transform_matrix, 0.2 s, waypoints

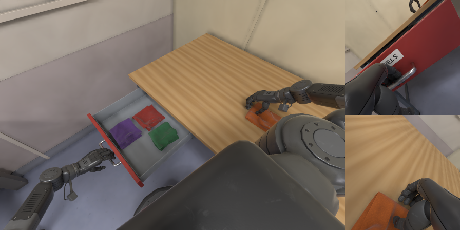R 194 -644 817, -1 0 -100, 98 17 -1, 32, tips 15 23 124, 21 70 125, 4 70 125, -13 71 122, -28 73 109. L 423 92 673, 6 -42 -91, -13 90 -42, 56, tips 15 -11 124, 21 -82 126, 4 -82 125, -13 -83 122, -28 -85 109. Base. Head -34 54. Camera 56 -44 1417, 47 -33 -82, -56 -83 1
right matrix: -0.174 0.985 -0.006 0.194 0.985 0.174 -0.002 -0.644 -0.001 -0.007 -1.000 0.817; gripper: 0.032; thumb: 0.015 0.023 0.124; index: 0.021 0.070 0.125; middle: 0.004 0.070 0.125; ring: -0.013 0.071 0.122; little: -0.028 0.073 0.109
left matrix: -0.990 -0.126 0.061 0.423 -0.140 0.898 -0.416 0.092 -0.002 -0.421 -0.907 0.673; gripper: 0.056; thumb: 0.015 -0.011 0.124; index: 0.021 -0.082 0.126; middle: 0.004 -0.082 0.125; ring: -0.013 -0.083 0.122; little: -0.028 -0.085 0.109
base: 0.000 0.000 0.000
head: -0.600 0.950

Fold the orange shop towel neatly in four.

right matrix: -0.174 0.985 -0.006 0.194 0.985 0.174 -0.002 -0.643 -0.001 -0.006 -1.000 0.817; index: 0.021 0.070 0.126; ring: -0.013 0.072 0.122
left matrix: -0.990 -0.126 0.060 0.423 -0.140 0.898 -0.416 0.092 -0.002 -0.421 -0.907 0.673; ring: -0.013 -0.082 0.122
